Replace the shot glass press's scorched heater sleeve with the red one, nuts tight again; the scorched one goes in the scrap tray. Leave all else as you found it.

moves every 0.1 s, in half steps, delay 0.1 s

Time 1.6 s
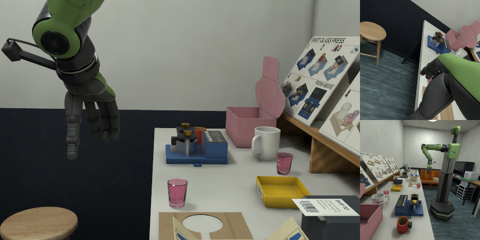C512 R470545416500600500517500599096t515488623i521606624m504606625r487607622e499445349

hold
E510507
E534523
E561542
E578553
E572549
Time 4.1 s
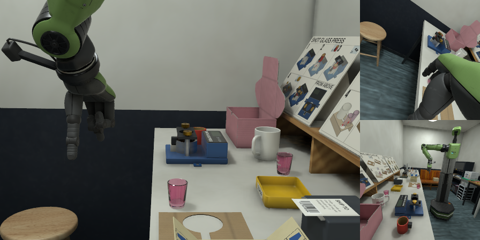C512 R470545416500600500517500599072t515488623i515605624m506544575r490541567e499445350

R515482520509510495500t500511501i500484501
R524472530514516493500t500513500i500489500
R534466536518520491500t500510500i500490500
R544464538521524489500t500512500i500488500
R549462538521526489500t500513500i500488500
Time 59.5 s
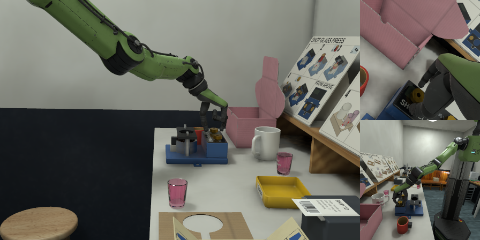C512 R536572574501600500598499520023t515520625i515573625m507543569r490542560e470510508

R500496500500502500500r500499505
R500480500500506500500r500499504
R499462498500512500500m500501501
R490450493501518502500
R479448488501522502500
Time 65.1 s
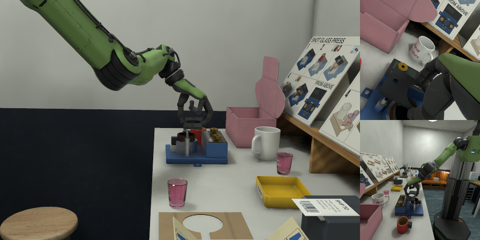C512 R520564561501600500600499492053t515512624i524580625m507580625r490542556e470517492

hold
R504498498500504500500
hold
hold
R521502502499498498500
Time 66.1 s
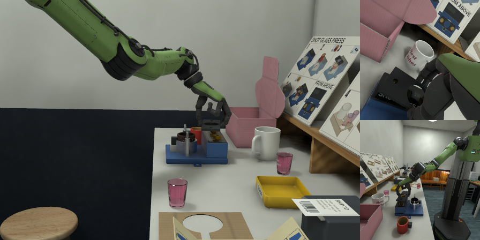C512 R534566562501600498600499492053t515512624i524580625m507580625r490542556e473512499

R513518499501492497500
R504518500500492500500
R500512500
hold
hold
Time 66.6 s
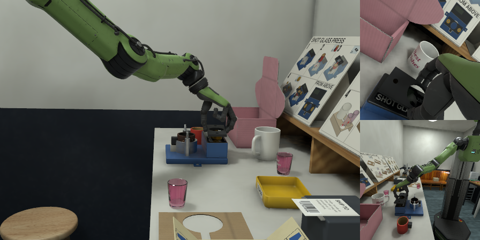C512 R537570562501600498600499498053t515512624i524580625m507580625r490542556e473512500

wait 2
R498500501t501517498i499492499m500491498r500501500
Rt500506500i500497500m500497500r500501500
Rt500499500i500501500m500501500r500499500
Rt500498500i500502500m500502500r500499500
Rt500497500i500503500m500503500
Rt500496500i500504500m500504500
Rt500492500i500509500m500509500r500499504
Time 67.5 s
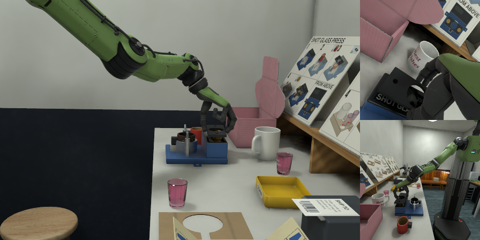C512 R537570562501600498600499498058t515510625i524582625m507582625r490542556e473512500

Rt500494500r500498506
Ri500505500r500499508
Rr500499506
R500498500r500500504
R500488500500506500500
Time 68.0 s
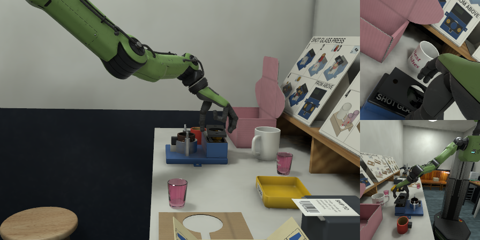C512 R537570562501600498600499498073t515503625i524591625m507591625r490540564e473512500

R499474498503514501500r500500501
R491468500503518501500
R477470498503518501500
R450480497500508500500
R424494493500496500500
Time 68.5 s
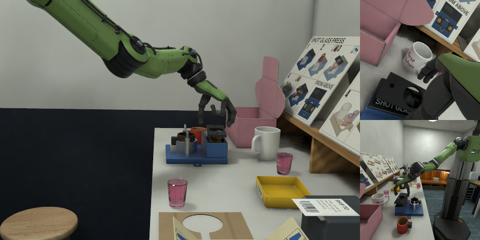C512 R534563562501600500599499485074t515502625i524591625m507591625r490540566e473512498

R413504492500488500500
R418508494501486502500
R439516497499484503500
R461526501499484503500
R479534503499484503500
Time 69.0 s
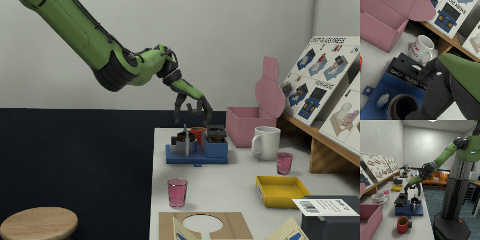C512 R516564560501600500600499495074t515502625i524591625m507591625r490540566e469519489

R492538502500484500500
R498536501500486500500
R497532499500488500500
R498518501
hold
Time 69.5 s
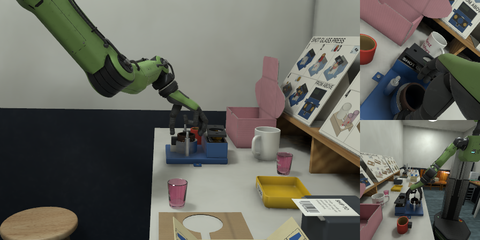C512 R513574560500600500600500509074t515502625i524591625m507591625r490540566e466522486

hold
hold
Rt500507500i500492500m499492500
Rt500511500i500488500m499488500
Rt500511500i500489500m500488500
Rt500509500i500495500m500495500
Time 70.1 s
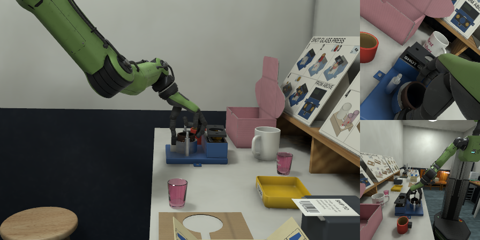C512 R513574560500600500600500509057t515510625i524582626m506583626r490540566e466522486

Rt500499500i500499500
Rt501507500i499496500m500496499r500500499
Rt501515498i499492499m500492498r500500497
Rt502522497i499489499m500490498
R500496500m500491498r500500497
R500488500500504500500t501523496i499487498m500488497r500500497
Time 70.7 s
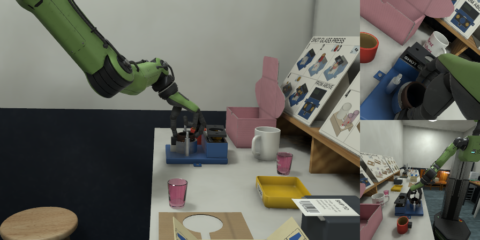C512 R513574560500600500600500509052t515513625i524579626m506579625r490540563e466522486

R500478500500508500500
R500470500500512500500r500500497
R500462500500514500500i499488498r500501497
R500456500500516500500
R500444500500520500500
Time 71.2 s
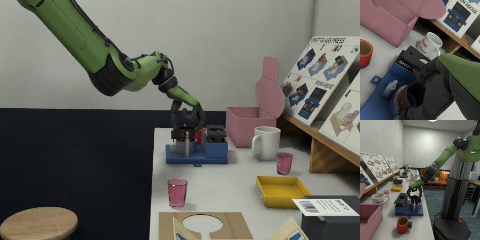C512 R513568560500600500600500501051t515513625i524579625m506579625r490540559e468520488

R500426500500524500500r500501498
R504418500500526500500
R512420497497526499500
R530428493497526499500t502523496m499489498r500501499
R555432490497526497500
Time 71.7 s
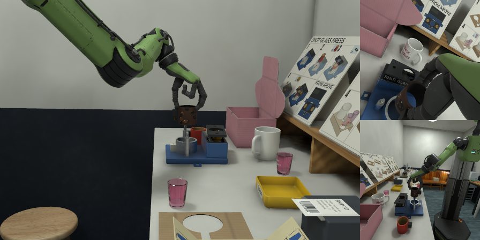C512 R515548560501600500597499477051t515513625i524578625m506579625r490542556e473514496

R573434486497526497500
R580432483497524499500
R580430483497520499500
R579428481500514500500
R579432481500510500500
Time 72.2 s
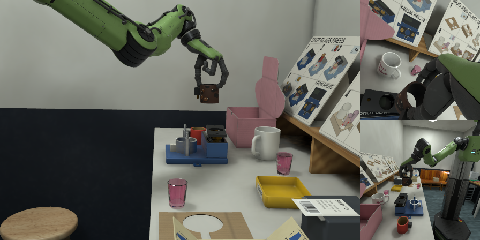C512 R534530556501600498590498457051t515513625i524578625m506579625r490543556e481499503

R576434483503504501500
R566442485
R551454487502496499500
R532470492502496499500
R514486496
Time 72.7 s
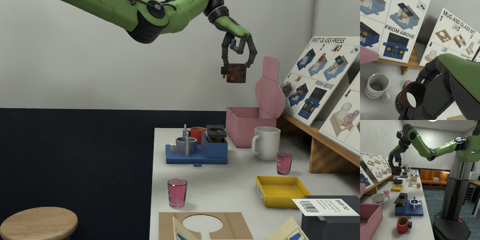C512 R552515552500600500590500456051t515513625i524578625m506579625r490543556e487487506

hold
hold
hold
hold
R500498500 B500500499
B500500491
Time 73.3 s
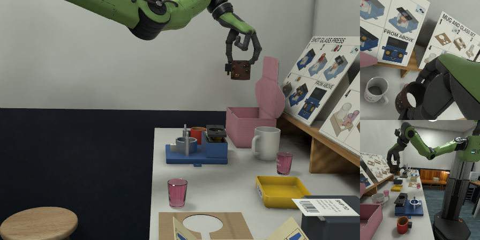C512 R553514552500600500590500456051t515513625i524578625m506579625r490543556e487487506

B500500475
B500500457
R502498495 B500500444
R503498494 B500500436
B500500432
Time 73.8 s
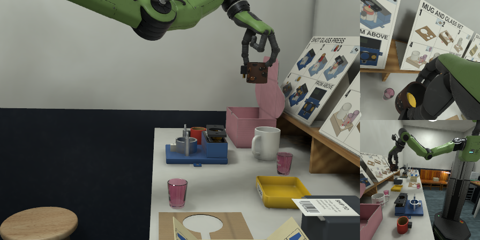C512 R565514521500600500582500442051t515513625i524578625m506579625r490543556e492487487

B500500434
B500500442
B500500455
R497500503 B500500470
R497500506 B500500487
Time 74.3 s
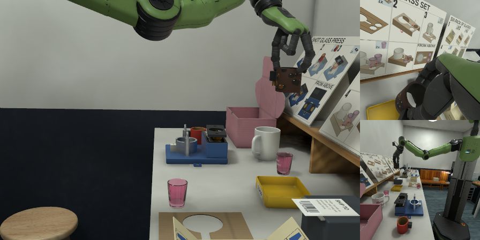C512 R573514484500600500569500428051t515513625i524578625m506579625r490543556e495487465

R496500507
hold
hold
hold
hold
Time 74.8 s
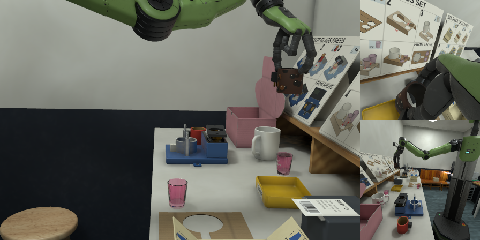C512 R573514483500600500569500427051t515513625i524578625m506579625r490543556e495487463

R500502500
R499512501e500514500
R499528501t500523496m500489498e500530500
R499542501e500542500
R500552500e499546501
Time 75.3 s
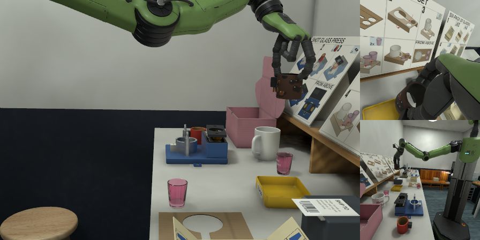C512 R573520483500600500569500427051t514513624i524578625m506579625r490543556e495493463

R500550500e500546500
R500546500e500544500
R500540500e500542500
R497540500e500542500
R497540500e500542500
